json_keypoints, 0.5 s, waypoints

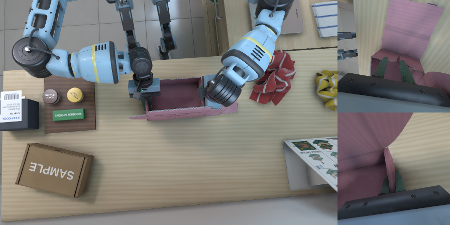R 557 -75 25, 59 -7 -80, -12 -99 0, 9. L 557 144 74, -19 -5 -98, 97 -13 -19, 34. Base. Camera 695 -33 860, -12 4 -99, 21 98 2
{"right": {"points": [486.3, -65.9, 121.4, 559.2, -60.3, 25.2, 555.6, -89.5, 25.2]}, "left": {"points": [580.4, 150.7, 191.4, 583.7, 140.9, 68.7, 530.7, 147.8, 78.9]}, "base": [0.0, 0.0, 0.000]}

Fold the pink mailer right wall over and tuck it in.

{"right": {"points": [486.0, -64.9, 115.7, 562.1, -57.9, 21.6, 557.9, -91.5, 21.8]}, "left": {"points": [584.1, 151.2, 179.4, 584.7, 142.1, 56.7, 531.9, 149.0, 68.0]}, "base": [0.0, 0.1, 0.001]}
